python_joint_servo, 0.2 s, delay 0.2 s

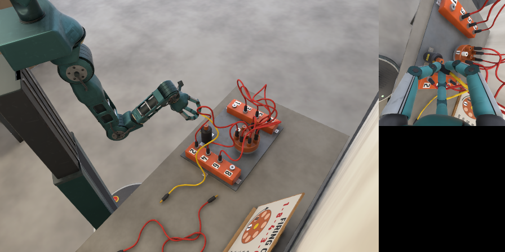R joints 6 1 124 29 -108 64, 467 -5 196, 58 -16 -80, 28 -88 38, 12, tips 0 -11 153, 14 8 152, -13 8 151. Torso joints 814. Base. Camera 149 -841 1180, 20 61 -77, 91 -40 -8
arm.servo_j([0.106, 0.014, 2.161, 0.511, -1.887, 1.112])
arm.gripper.move(0.012)
arm.move_thumb(0.000, -0.011, 0.153)
arm.move_index(0.014, 0.008, 0.152)
arm.move_middle(-0.013, 0.008, 0.151)
torso.move(0.814)
base.move(0.000, 0.000, 0.000)

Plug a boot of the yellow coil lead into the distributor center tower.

arm.servo_j([-0.029, 0.207, 1.910, 0.162, -1.791, 1.085])
arm.gripper.move(0.000)
arm.move_thumb(0.000, -0.009, 0.152)
arm.move_index(0.000, 0.001, 0.145)
arm.move_middle(0.000, 0.001, 0.144)
